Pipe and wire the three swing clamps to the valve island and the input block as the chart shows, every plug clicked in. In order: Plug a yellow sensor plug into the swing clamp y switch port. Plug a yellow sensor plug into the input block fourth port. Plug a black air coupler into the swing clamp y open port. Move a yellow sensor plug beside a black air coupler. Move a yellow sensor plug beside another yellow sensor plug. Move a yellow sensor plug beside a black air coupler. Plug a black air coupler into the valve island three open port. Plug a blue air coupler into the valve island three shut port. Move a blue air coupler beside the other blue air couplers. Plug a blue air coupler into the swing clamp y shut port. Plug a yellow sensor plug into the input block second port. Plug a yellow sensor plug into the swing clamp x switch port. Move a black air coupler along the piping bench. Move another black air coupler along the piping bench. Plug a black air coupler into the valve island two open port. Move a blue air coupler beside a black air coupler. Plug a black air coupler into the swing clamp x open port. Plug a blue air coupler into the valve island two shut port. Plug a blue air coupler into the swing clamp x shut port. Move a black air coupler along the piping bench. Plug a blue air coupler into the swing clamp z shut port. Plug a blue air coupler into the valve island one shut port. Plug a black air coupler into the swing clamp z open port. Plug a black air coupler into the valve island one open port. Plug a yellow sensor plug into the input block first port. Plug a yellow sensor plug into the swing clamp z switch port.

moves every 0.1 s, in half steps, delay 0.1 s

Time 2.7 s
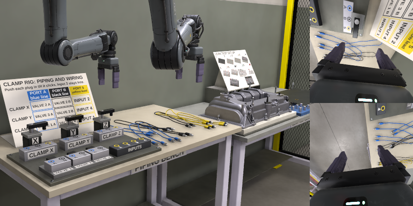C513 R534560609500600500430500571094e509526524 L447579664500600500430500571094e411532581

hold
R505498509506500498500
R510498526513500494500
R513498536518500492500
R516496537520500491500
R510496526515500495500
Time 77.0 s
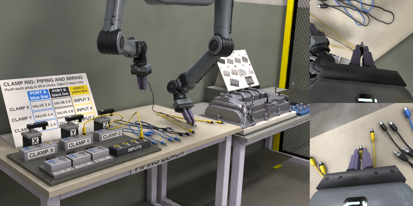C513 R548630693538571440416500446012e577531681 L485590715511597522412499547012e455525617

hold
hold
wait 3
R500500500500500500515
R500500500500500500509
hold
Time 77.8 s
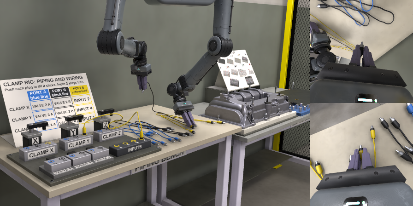C513 R548632693538571441416500446012e576531683 L485590715511597522412500547012e455525617

hold
hold
hold
hold
hold
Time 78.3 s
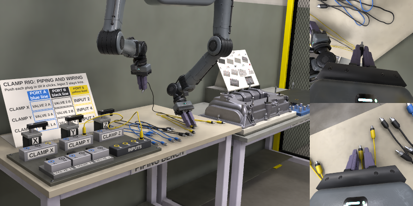C513 R548632693538571441416500446021e576531683 L485590715511597522412500547012e455525617

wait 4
R500496500
R500478500
R499462503
R497460516503498501500
R491468537506494505500
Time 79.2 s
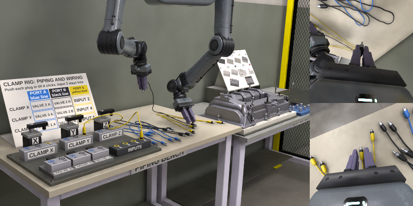C513 R548626693538571441416500446021e577530679 L485590715511597522412500547012e455525617

R485482566509490508500
R481494586513486508500
R483498579513488507500
R488500554508492506500
R493500525
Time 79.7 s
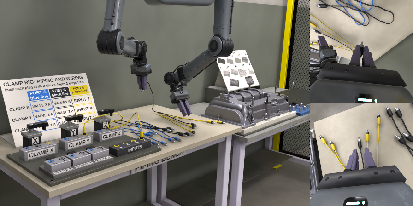C513 R544623712538579452421501438021e577531685 L485590715511597522412499547012e455525617

R498500507501498502500
hold
hold
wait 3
R512508486496502495500
R526518469491504492500
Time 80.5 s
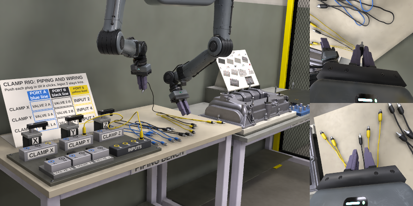C513 R543623713538580453422500437021e577532687 L485590715511597522412500547012e455525617

R532522461489504491500
R532524461489504491500
R524524469491504492500
R517522480494502495500
R508520491497500499500
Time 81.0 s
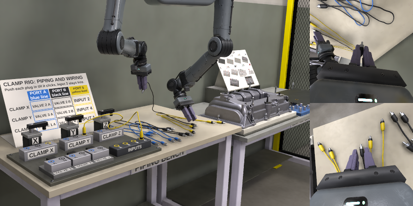C513 R551629704542572444420501440021e577532687 L485590715511597522412500547012e455525617

R503520495498500501479
R501514497500500500500
hold
hold
hold
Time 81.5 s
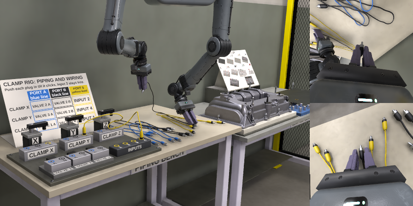C513 R552633703543571444420500440020e576532690 L485590715511597522412499547012e455525617

hold
hold
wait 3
R500498500
R500494500
R500476500506500505500
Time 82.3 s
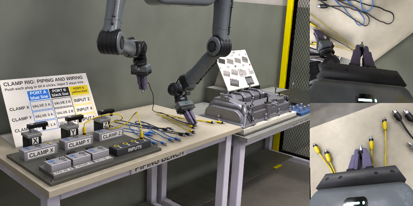C513 R552633703543571444420500440012e576532690 L485590715511597522412500547012e455525617

R498458501511500509500 L499500498
R502452499514500510500 L491494492502492499500
R501450504516500512500e531486446 L479488486502484499500
R500448515521502514500 L468484479504476501500
R500448525524504516500 L462480472506470500500
